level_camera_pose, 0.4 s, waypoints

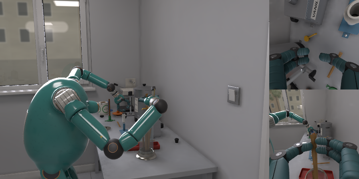R 66 247 1345, -23 -1 97, 97 0 23, 5, tips 0 -12 129, 12 11 130, -12 11 130. L -76 457 1941, 53 84 14, -76 54 -37, 21, tips 0 20 129, 12 -18 131, -12 -18 131. Base. Camera 614, 0 15 99, 100 2 0
R516562586477499597597500523005t500500500i500500500m500500500 L481614735553584514424554463021t500500500i500500500m500500500 B500500500

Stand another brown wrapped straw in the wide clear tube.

R517562586477499597597500523000t500503498i500498499m500498499 L469639740511599503404511476021
